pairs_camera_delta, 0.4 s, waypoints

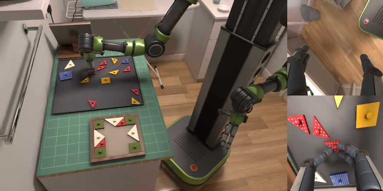R -306 -157 1269, -4 68 73, 19 72 -67, 10, tips 0 -14 145, 12 13 146, -12 12 147. L 399 200 1002, -16 92 36, 53 -23 82, 126, tips 0 75 145, 12 -74 147, -12 -74 147. Base. Camera 870, 5 -68 -73

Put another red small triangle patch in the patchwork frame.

R: position x=+0 y=+3 z=+3 rotation rx=+0.0 ry=-0.1 rz=+0.1 grip=-1 thumb thumb_x=+0 thumb_y=+2 thumb_z=+0 index index_x=+0 index_y=-2 index_z=+0 middle middle_x=+0 middle_y=-2 middle_z=-1 | L: position x=+0 y=+0 z=+0 | base forward=+0 left=+0 turn_left=+0.0
